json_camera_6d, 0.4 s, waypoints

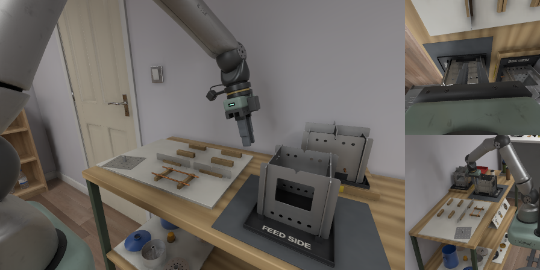R 126 15 501, 24 96 15, 55 -26 80, 20. Base. Camera 304, -2 -96 -29
{"arm": {"position": [0.126, 0.015, 0.501], "rotation": [-0.804, 0.108, 0.585, 0.546, -0.257, 0.798], "gripper": 0.020}, "base": [0.000, 0.000, 0.000]}

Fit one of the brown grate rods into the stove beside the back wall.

{"arm": {"position": [-0.020, 0.041, 0.566], "rotation": [-0.733, 0.337, 0.591, 0.532, -0.256, 0.807], "gripper": 0.023}, "base": [0.000, 0.000, 0.000]}
